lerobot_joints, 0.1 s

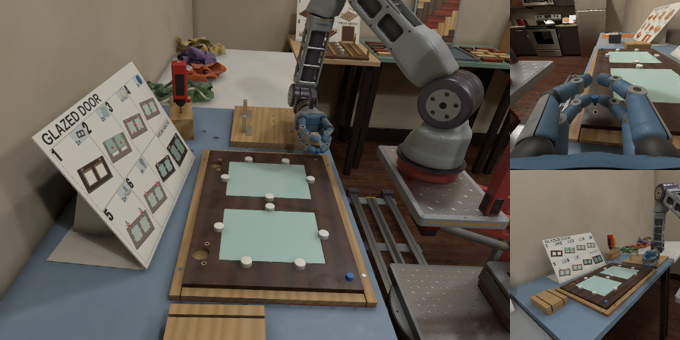R joints 40 48 125 44 85 -85, 600 -27 893, -10 98 -17, 100 10 0, 5, tips 18 -11 147, 18 10 147, -18 11 147, -18 -12 147. Torso joints 367. Base. Camera 800 875 1356, -3 -85 -53, -100 0 5
{"j1.pos": 39.9, "j2.pos": 47.7, "j3.pos": 125.3, "j4.pos": 44.0, "j5.pos": 85.5, "j6.pos": -85.0, "grip.pos": 4, "thumb_x.pos": 18.4, "thumb_y.pos": -10.7, "thumb_z.pos": 146.5, "index_x.pos": 18.4, "index_y.pos": 10.5, "index_z.pos": 146.9, "middle_x.pos": -18.4, "middle_y.pos": 11.4, "middle_z.pos": 146.6, "ring_x.pos": -18.4, "ring_y.pos": -12.2, "ring_z.pos": 147.0, "t1.pos": 367.0, "forward.pos": 0.0, "left.pos": 0.0, "turn_left.pos": 0.0}

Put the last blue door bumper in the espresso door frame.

{"j1.pos": 39.8, "j2.pos": 47.8, "j3.pos": 125.2, "j4.pos": 44.0, "j5.pos": 85.3, "j6.pos": -85.0, "grip.pos": 4, "thumb_x.pos": 18.4, "thumb_y.pos": -9.9, "thumb_z.pos": 146.7, "index_x.pos": 18.4, "index_y.pos": 10.5, "index_z.pos": 147.0, "middle_x.pos": -18.4, "middle_y.pos": -3.6, "middle_z.pos": 140.6, "ring_x.pos": -18.4, "ring_y.pos": 3.8, "ring_z.pos": 141.0, "t1.pos": 367.0, "forward.pos": 0.0, "left.pos": 0.1, "turn_left.pos": 0.0}
